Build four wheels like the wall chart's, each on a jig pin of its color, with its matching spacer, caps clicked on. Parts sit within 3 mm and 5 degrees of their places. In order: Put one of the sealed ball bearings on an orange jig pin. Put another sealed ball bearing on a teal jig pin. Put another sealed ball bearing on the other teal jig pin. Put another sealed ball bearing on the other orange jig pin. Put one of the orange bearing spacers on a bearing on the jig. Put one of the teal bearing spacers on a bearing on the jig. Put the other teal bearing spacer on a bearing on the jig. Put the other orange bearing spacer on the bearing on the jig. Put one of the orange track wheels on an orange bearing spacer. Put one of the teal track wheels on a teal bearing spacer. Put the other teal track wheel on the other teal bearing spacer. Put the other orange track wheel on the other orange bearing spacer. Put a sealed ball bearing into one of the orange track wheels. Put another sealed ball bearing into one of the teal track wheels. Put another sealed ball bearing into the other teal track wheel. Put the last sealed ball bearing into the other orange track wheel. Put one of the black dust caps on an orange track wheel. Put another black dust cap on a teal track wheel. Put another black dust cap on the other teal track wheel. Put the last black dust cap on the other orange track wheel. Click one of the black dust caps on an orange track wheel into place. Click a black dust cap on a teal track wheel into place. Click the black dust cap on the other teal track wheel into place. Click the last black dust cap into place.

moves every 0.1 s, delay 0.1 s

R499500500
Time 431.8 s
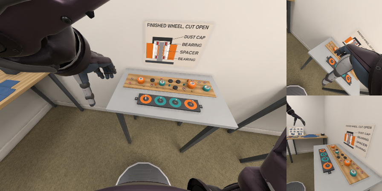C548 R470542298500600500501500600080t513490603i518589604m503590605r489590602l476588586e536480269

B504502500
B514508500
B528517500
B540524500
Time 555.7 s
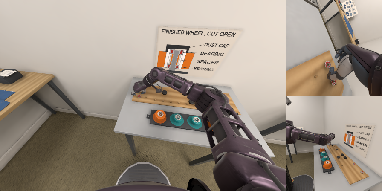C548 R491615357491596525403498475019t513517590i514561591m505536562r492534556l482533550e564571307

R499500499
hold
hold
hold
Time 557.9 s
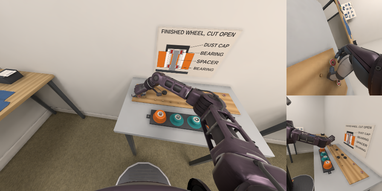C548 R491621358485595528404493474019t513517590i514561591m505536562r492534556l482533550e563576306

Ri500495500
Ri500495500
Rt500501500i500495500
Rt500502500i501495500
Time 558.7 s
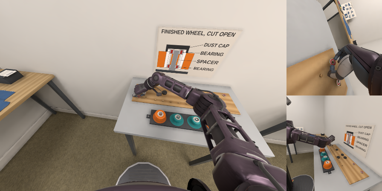C548 R491621358485595528404493474010t514522590i515553592m505536562r492534555l482533550e563576306

R499496498499500500500t501505499i501495499m500500497r500500497l501500498
R500488497498501499500t500504499m500500497l501500498
R504478492496501498500t500505498r500500498
R510469484494502497500m500500497r500500498l500500498e517480500
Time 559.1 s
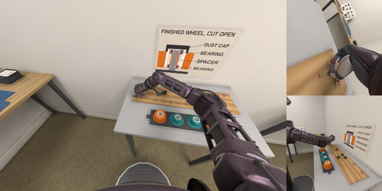C548 R491619358486595526404493474008t515523591i515552592m505537558r492534552l483533547e564575306

R518469474493502497500e528478495
R525477466493502497500m500500498r500500498l500500498e534484489
R530487461493502497500m500500498r500500498
R531494459493502496500
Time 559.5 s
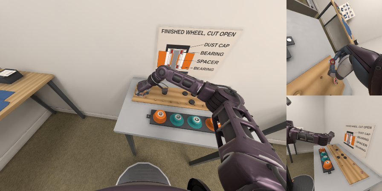C548 R499608348490598519403495477008t515524591i515553592m505537555r492533550l482533545e574567304

R531497458492501496500
R531499458492501496500m500501499r500501499l500501499
R530500460492502497500
R529502462492502497500
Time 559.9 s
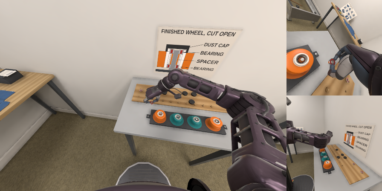C548 R512606332496599510402498480008t515524591i515553592m505537553r492533549l482533544e588565295

R522504471493501497500
R513505482495501497500r499501499l500501499
R504505492
hold
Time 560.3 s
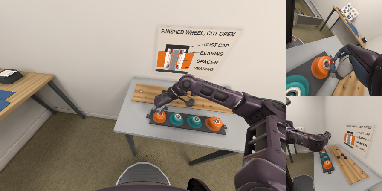C548 R521607320500600501401500483009t515524591i515553592m505538553r492534548l482534543e597565287

hold
hold
hold
hold
R500501500503500498500
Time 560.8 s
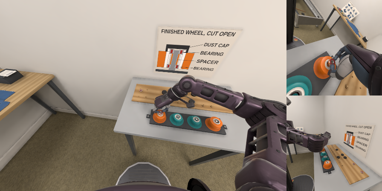C548 R521608319500600500401500483009t515524591i515553592m505538553r491535547l482535543e597565287

R500502501507500496500
R500503501506500496500
R499504500
R499504499
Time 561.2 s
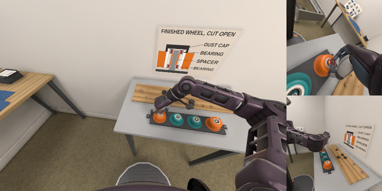C548 R522609320504600507402506483009t515524591i515553592m505538553r491535547l482535543e597564287

R499503499e500499500
R499502499e501497500
R499502500
hold
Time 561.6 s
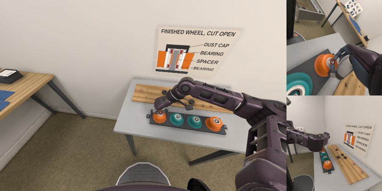C548 R522610320505600507402506483009t515524591i515553592m505538553r491535547l482535543e597564287

hold
R499500499
hold
hold
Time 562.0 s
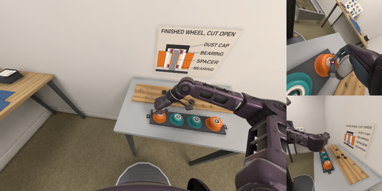C548 R522610320504600507402506483009t515524591i515553592m505538553r491535547l482535543e597564287

Rt500503498i500496498r500501500
Rt500501499i500498499
Rt500499500i500501500r500499500
Rt500496500i500503500r500499500
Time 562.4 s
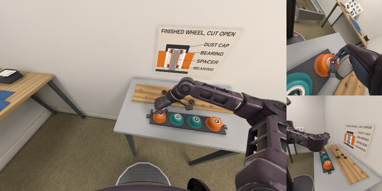C548 R522610320504600507402506483009t515524591i515553592m505538553r491536547l482535543e597564287

Rt500494501i500506500
Rt499494501i499510500m500499504r500500503l500500502
Rt499497500i499510500m500499506r500499503l500499503
Rt499499499i499504500m500499506r500499506l501498505
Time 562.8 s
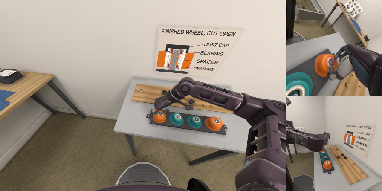C548 R522610320504600507402506483019t514517591i514561592m505537555r491534549l482535544e597564287

R499499500500501500500m500500505l500499503
R497494504500503500500i500498500l500500503
R493488511499507501500m500500502r500500502
R485489526499511501500
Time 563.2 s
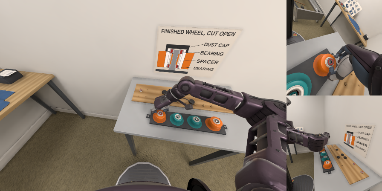C548 R521609321504600506401505486020t514517590i514562592m505536561r492533554l482533548e597564287

R478494541499513501500m500500501
R473498550499514501500r500500501l501500501
R473500551499514502500
R473500552500515502500
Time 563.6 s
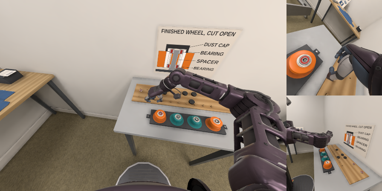C548 R511607340503600503400503507019t514517590i514562592m505536562r492533555l482533550e584564298

R473500551500515501500l500499500e462497524
R473501551500514501500
R473504550500514501500
R475512546500515501500
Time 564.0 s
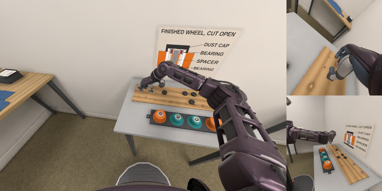C548 R502607359502600500403502524019t514517590i514562592m505536562r492533555l482533550e572564306

R480518538501515501500
R487518524501511501500
R494514510501507501500
R499508502
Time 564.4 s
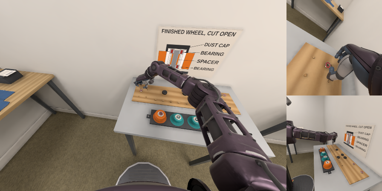C548 R495614372500600499409500541019t514517590i514562592m505536562r492533555l482532550e556566310

hold
R499500499
hold
hold
hold
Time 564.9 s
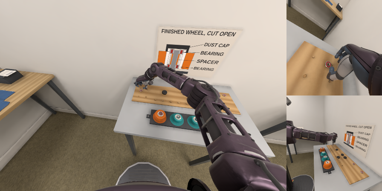C548 R495615372500600500409500542019t514517590i514562592m505536562r492533555l482532550e555567310

R499504499
R499509498
R499512498
R499512499
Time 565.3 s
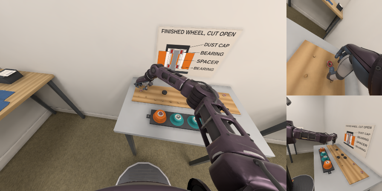C548 R495618372500600500409500542019t514517590i514562592m505536562r492533555l482532550e555568310

R499509499
R499506499
hold
hold
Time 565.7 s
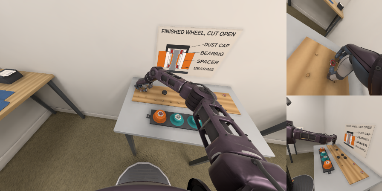C548 R495621372500600500409500542019t514517590i514562592m505536562r492533555l482532550e554571310

hold
Rt501505500i501495500
hold
Ri500495500
Ri500495500
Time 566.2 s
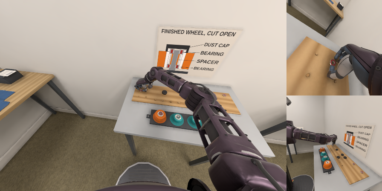C548 R495621372500600500409500542013t514521590i515558592m505536562r492533555l482532550e554571310

Rt500501500i500495500
Rt500502500i501495500
Rt500503500i501495500
Rt500500499i500498499
Rt500503498i500496497m500500498r500501498l500501499
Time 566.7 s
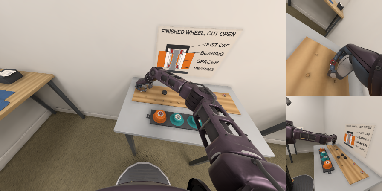C548 R495621372500600500409500542009t514523591i515553592m505536562r492533555l482532550e554571310

Rm500500497r500500497l501500498
R499496499t501505499i501496499l501500498
R499487499i501494498m500500497r500500498l501500498
R504477493r500500498l500500498e515484501
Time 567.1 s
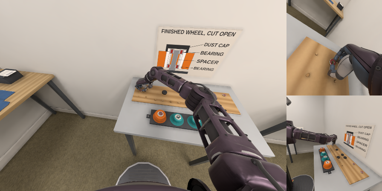C548 R495621372500600500409500542008t515524590i515553592m505536560r492533553l483533548e554571310

R514471482t500505498m500500497r500500498l500500498e532483496
R525473471
R532480463i501494497m500500497r500500498l500501498
R535489459
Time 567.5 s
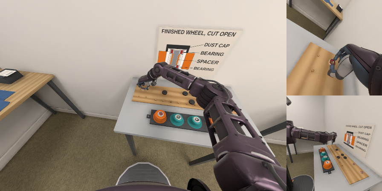C548 R500611366500600501409500542008t515523591i515552592m505536556r492533551l482533546e566565308

R536495458
R536499458m500501498r500501498l500501499
R536500458e542496467
R536500457e540493464
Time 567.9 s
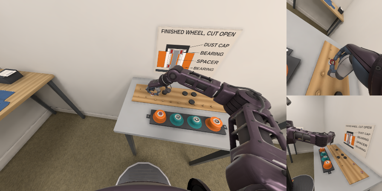C548 R515608350500600501409499542008t515523591i515552592m505537554r492534549l482534544e586564297

R536499457
R536499458
R536500458r500501499l500501499
R535501459499500499500
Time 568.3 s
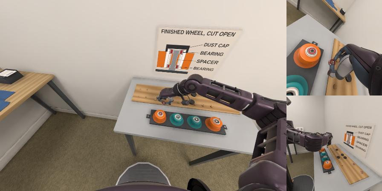C548 R530608333500600501409499542009t515523591i515552592m505537553r492534548l482535544e602561281

R533502461
R525503470
R515505482
R506505493t499505498i501495498r499501500
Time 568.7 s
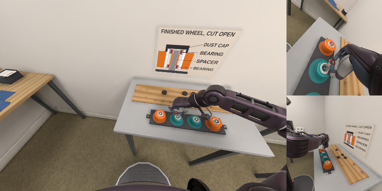C548 R544609318500600501410500543009t515523591i515552592m505537553r492535547l482536543e612558263

R501503498t499503498i501496498m500500501r499501501l500499501
Rm500500502r500500502l501499502
Ri501496499m500500503r500499502l501499502
Rr500499502l501499502
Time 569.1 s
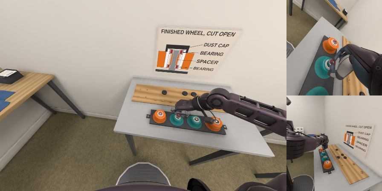C548 R545610316500600500409500542009t514524591i515553592m505537554r491536548l482535544e613558261

hold
hold
hold
hold
R499500500
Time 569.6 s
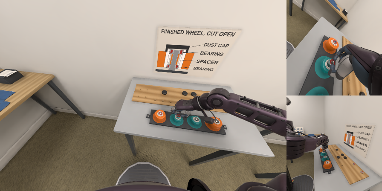C548 R545610316500600500409500542008t514524590i515553593m505537556r491535550l482534546e613558261

hold
hold
R499500500t500502499m500499501r500500501
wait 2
R500499500500500503500
R501500500501500505500
R501502500501500504500
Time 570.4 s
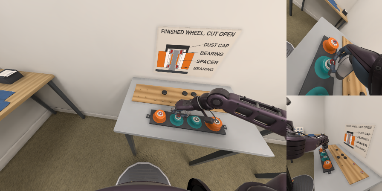C548 R545610316499600500409499542008t514524591i515553593m505536557r492535551l482534546e613558261

R500504499
R499504499
R498504500
R498504500
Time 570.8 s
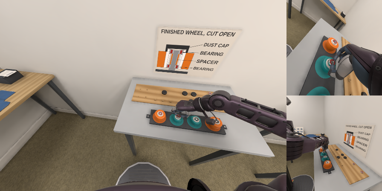C548 R546611316495600501410495542008t514524591i515553593m505536557r492535551l482534546e613558259

R499503500
hold
hold
hold
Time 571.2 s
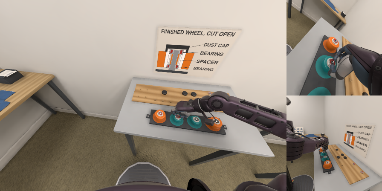C548 R546613316495600501410495542008t515524591i515553593m505536557r492535551l482534546e613559260

Rt500501500i500498499
Rt500501500i500499500
Rt500498500i500502500
Rt500495500i500505500
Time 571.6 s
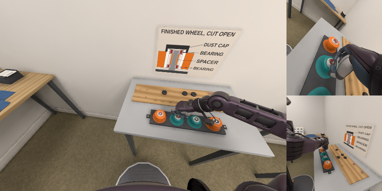C548 R546613316495600501410495542008t514524591i515553593m505536557r492535551l482534546e613559260

Rt499492500i499510499m500500501r500500501l500500501
Rt499495500i499508499m500500503r500500502
Ri499504499m500500504l500500501
Rm500500504r500500502l500500501
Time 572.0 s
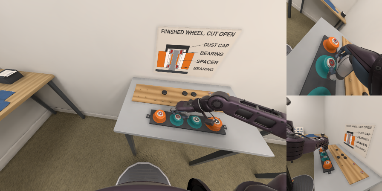C548 R546613316495600501410495542019t514517591i514562592m505536559r492534552l482534547e613559260

R501497501500503500500l500500501
R506491504500507500500r500500502l500500501
R517488512500512499500l500500501
R531491522500517499500l500500501
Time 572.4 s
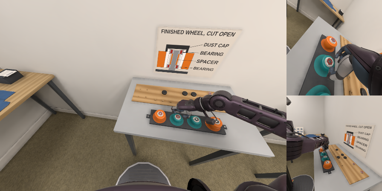C548 R548611317495600501412495548020t514517591i514562592m505536562r492534554l482534548e614558258

R542496530500519499500r500499501l500500501
R546499532499520499500
R547500533499520499500
R547500534500520499500
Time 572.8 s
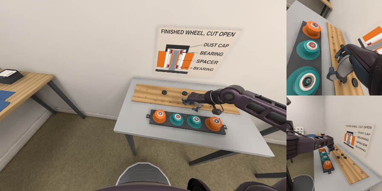C548 R565609330497600501429497570020t514517591i514562592m505536562r492534555l482534549e614556256

R546500533500520499500
R547500533500520499500
R547499533500520498500e496500514
R547499533500520498500e494501518
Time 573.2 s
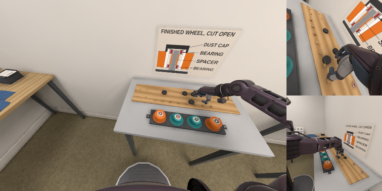C548 R585609343497600501451498587020t514517591i514562592m505536562r492533555l482534549e613557259

R546499533500520498500e493501521
R546501533500520499500
R544504532500520498500
R541510530500521498500
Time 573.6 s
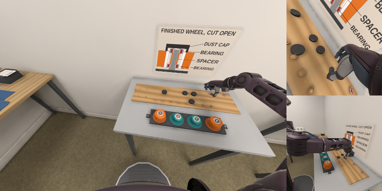C548 R604608357498600500477499597020t514517591i514562592m505536562r492533555l482534549e610557267

R531514522500518498500
R516514512500512498500
R505510504500507499500
hold
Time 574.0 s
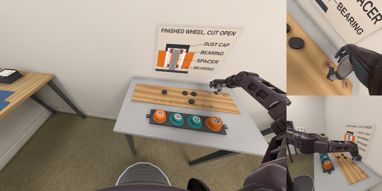C548 R615614364499600499499501600020t514517591i514562592m505536562r492533555l482534549e605560276

R499500500501501499500
hold
R498500499
hold
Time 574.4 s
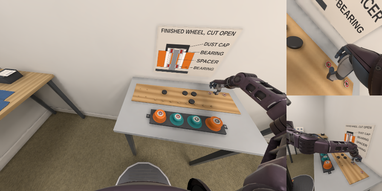C548 R615614365500600500500500600020t514517591i514562592m505536562r492533555l482534549e605560277

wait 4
R499498499
hold
hold
R499499499
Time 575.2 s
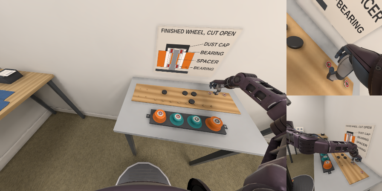C548 R615614365500600500500500600020t514517591i514562592m505536562r492533555l482534549e605560276

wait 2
R499504499
R500508499
R499511500
R499512500
R499509499
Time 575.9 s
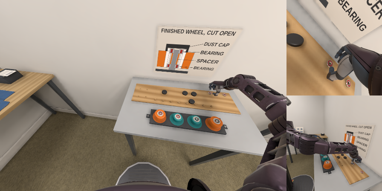C548 R615617365500600500500500600020t514517591i514562592m505536562r492533555l482534549e605561277

R499506499
hold
hold
R499499499
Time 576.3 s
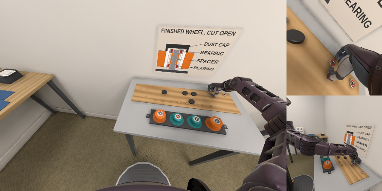C548 R615621365500600500500500600020t514517591i514562592m505536562r492533555l482534549e604563278

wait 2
Rt501505500i501495500l501499501
hold
Ri500495500
Rt500502500i500495500
Ri500495500
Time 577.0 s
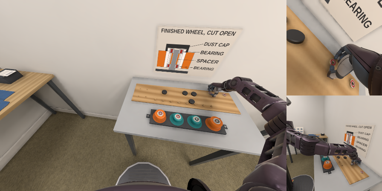C548 R615621365500600500500500600013t514521591i515557592m505536562r492533556l482533550e604563277

Rt500502500i501495500
Rt500503500i500495500
Rt500501499i500498499
Rt500503498i500496498m500500498r500501498l500500499
Ri501496497m500500497r500500497l500500498
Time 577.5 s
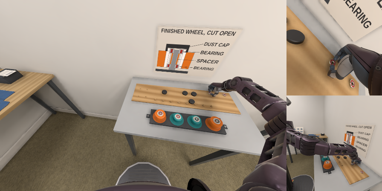C548 R615620365500600500500500600009t514523591i515552592m505536562r492533556l482533550e604563277

R499495499500498500500t501505498i501495498
R498486499500496500500m500500497r500500498l501500498
R492475492500493500500i501494498r500500498l501500498
R481469479500490500500m500500497r500500498
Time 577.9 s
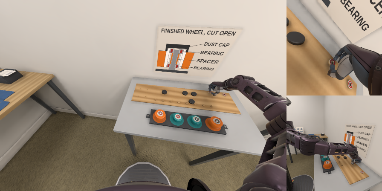C548 R615617364500600500497500600008t515524591i515553592m505536558r492534552l483533547e604562277

R471472467500488500500r500500498l500500498
R465481459500487500500
R462490457499487501500m500500498r500500498l500500498
R460496456499488501500
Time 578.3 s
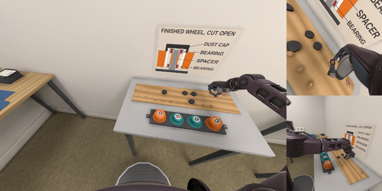C548 R604608351501600501480500598008t515524591i515553592m505536556r492533550l482533545e611557265

R459499455499488501500
R459500454499487501500m500501498r500501499l500501499
R460500455499487501500
R460500456500487501500
